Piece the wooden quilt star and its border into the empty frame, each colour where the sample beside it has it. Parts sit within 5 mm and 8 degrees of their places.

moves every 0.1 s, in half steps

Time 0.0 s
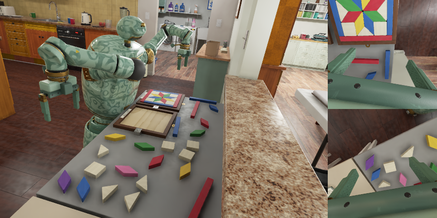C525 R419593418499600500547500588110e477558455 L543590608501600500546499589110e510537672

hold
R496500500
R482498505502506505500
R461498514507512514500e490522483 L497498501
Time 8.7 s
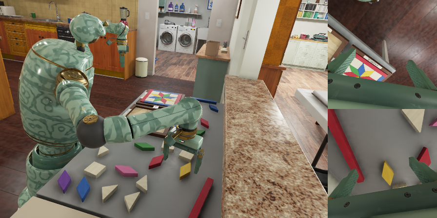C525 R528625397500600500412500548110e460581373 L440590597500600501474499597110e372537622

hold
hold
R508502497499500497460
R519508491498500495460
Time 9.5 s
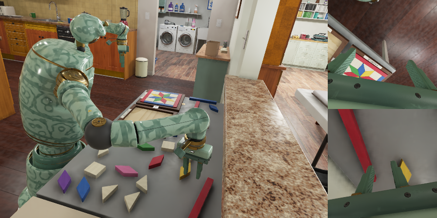C525 R539632393508600498412508547036e465585377 L440590597500600501474499597110e373537622

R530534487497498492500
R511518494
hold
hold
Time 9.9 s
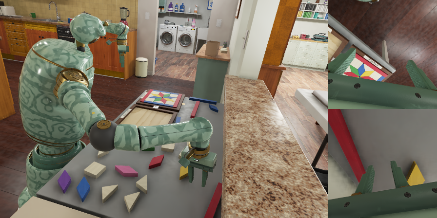C525 R545639391512599497412513546036e466588379 L440590597500600501474499597110e372537622

hold
R498496495
R496492485499500497500
R493486462500500496500
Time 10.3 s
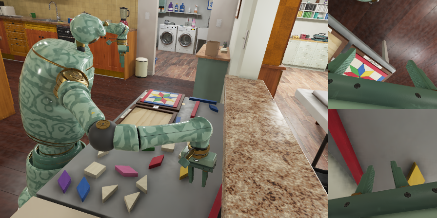C525 R545638389513599496412514545036e465587378 L440590597500600501474499597110e373537622

R487480435499500493500
R481484409498500490500
R478490390497500488500
R478500390497500488500
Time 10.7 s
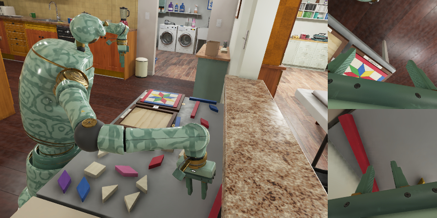C525 R541635370520598495413520545036e457584372 L440590597500600501474500597110e373537622

R481506400496500489500
R487514426497502492500
R490518452498502495500
R494514478499500497500
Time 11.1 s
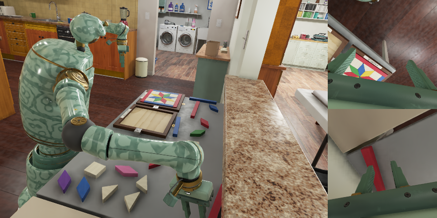C525 R538639354526596493415526545036e452582369 L440590597500600501474500597110e372537623

R499506493
hold
hold
hold
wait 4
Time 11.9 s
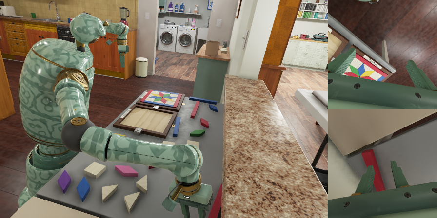C525 R538639353526596493415526545036e452582369 L440590597500600501474499597110e373537622

R506512501
R515524500
R524522495
R532514492499500497500
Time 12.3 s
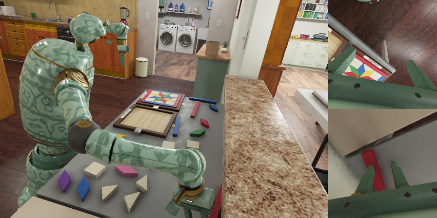C525 R541643352526596493415526545036e456585371 L440590597500600501474499597110e373537622

R537508490
R535506489500500500500
R522510494
R507512499
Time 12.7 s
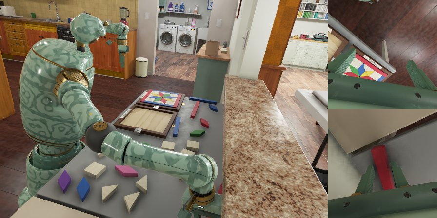C525 R548645351526596493415526545036e465588377 L440590597500600501474499597110e373537622

R498508499
R498504499500500500464
hold
hold
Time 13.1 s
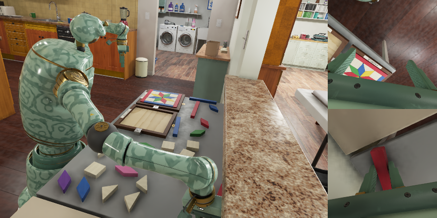C525 R548646350527596493415527545025e465589378 L440590597500600501474499597110e373537622

hold
R498502499
R491498500
R481494505
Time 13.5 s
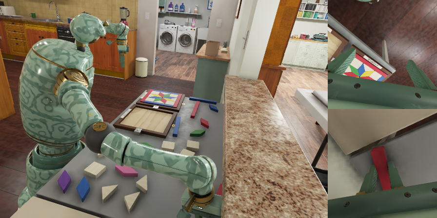C525 R547646351527596493415527545024e464589377 L440590597500600501474499597110e373537622

R466490509498500499500
R455484513
R467480510
R485474504
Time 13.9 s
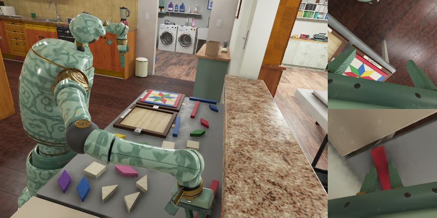C525 R540643353527596492415527545024e454584370 L440590597500600501474499597110e373537622

R497454503
R498432505502498501500
R492432523502490501500
R486448542501478498500
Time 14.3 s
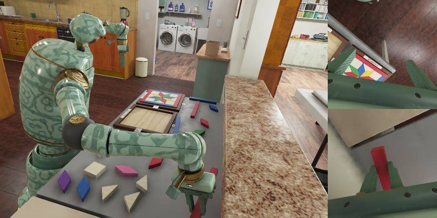C525 R539630356527596494412527540024e452581369 L440590597500600501474499597110e373537622

R478472571501464498500
R466490597502452501500
R462498612502444501500
R458500621502438501500
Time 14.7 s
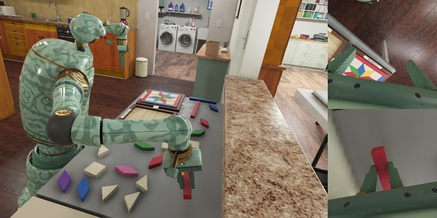C525 R531628378528596504404528505024e445575366 L440590597500600501474499597110e373537622

R455502627504434502500
R455502627503436503500
R455502627501436503500
R456502625504436502500
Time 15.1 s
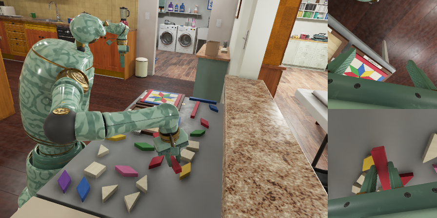C525 R522628405521596516413526459024e443574365 L440590597500600501474499597110e373537622

R454500624504436502500
R453500626504436502500
R453500626504436502500e548532521
R453500628501436503500e561538531
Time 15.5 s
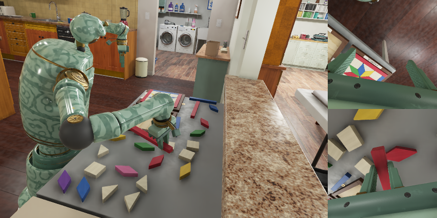C525 R511628433510596525442526423024e451580368 L440590597500600501474499597110e373537622

R453500626501436503500
R453500621501438503500
R453500621502438501500
R453500621502436501500
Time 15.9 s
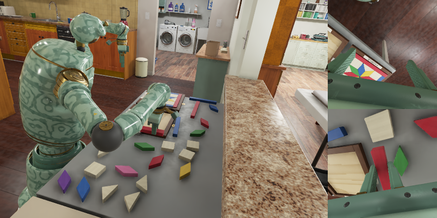C525 R501628460497596526485525405024e468589380 L440590597500600501474499597110e373537622

R454498620501436503500
R452498619501438503500
R453498617501438503500
R455498618502438501500
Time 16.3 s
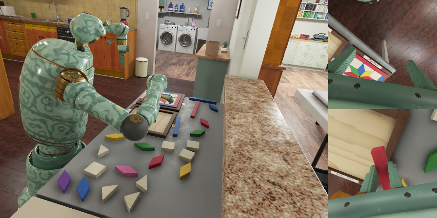C525 R491628486484597521531525408024e485593402 L440590597500600501474499597110e373537622

R456498616502440501500
R455500618502438501500
R455500618501438503500
R456498616501438503500
